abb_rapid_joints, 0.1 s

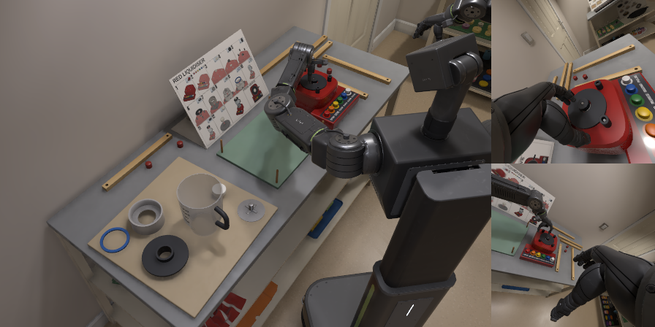R joints 146 52 -110 114 107 -72 41, 449 -156 1285, 0 0 -100, 94 35 0, 81, tips 13 -10 103, 18 89 104, 3 90 105, -11 90 102, -24 88 86. L joints 72 25 -62 61 64 -59 14, 702 129 1005, -1 -13 -99, -95 32 -3, 62, tips 13 -4 104, 20 -77 106, 5 -80 105, -8 -34 55, -18 -33 50. Torso joints 763. Base. Camera -658 556 2051, 67 -8 -74, -13 -99 -1
T_ROB_R: MoveAbsJ [145.9,51.7,-109.7,113.8,106.7,-71.6,41.3], vmax, fine, tool0;
T_ROB_R: g_MoveTo 80.6;
T_ROB_R: Set_thumb [12.5,-10.4,103.3];
T_ROB_R: Set_index [17.7,89.1,104.2];
T_ROB_R: Set_middle [3.3,89.7,105.3];
T_ROB_R: Set_ring [-10.6,90.0,102.2];
T_ROB_R: Set_little [-23.7,87.9,85.7];
T_ROB_L: MoveAbsJ [71.8,25.2,-62.0,61.1,64.2,-59.2,14.1], vmax, fine, tool0;
T_ROB_L: g_MoveTo 62.1;
T_ROB_L: Set_thumb [12.7,-3.7,104.4];
T_ROB_L: Set_index [19.7,-76.9,105.6];
T_ROB_L: Set_middle [5.1,-80.0,105.2];
T_ROB_L: Set_ring [-8.0,-34.0,55.2];
T_ROB_L: Set_little [-17.9,-32.7,50.1];
Set_torso [762.8];
Set_base [0.0,0.0,0.0];

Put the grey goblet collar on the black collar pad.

T_ROB_R: Set_thumb [12.5,-10.3,103.3];
T_ROB_R: Set_index [17.8,89.0,104.3];
T_ROB_R: Set_ring [-10.6,89.9,102.2];
T_ROB_L: MoveAbsJ [67.6,37.0,-61.7,77.8,57.1,-62.1,30.1], vmax, fine, tool0;
T_ROB_L: g_MoveTo 41.7;
T_ROB_L: Set_thumb [12.6,-17.1,104.4];
T_ROB_L: Set_index [19.7,-66.8,105.2];
T_ROB_L: Set_middle [5.1,-68.1,105.2];
T_ROB_L: Set_ring [-8.0,-34.1,55.2];
T_ROB_L: Set_little [-17.8,-32.7,49.9];
Set_base [0.0,0.1,0.0];
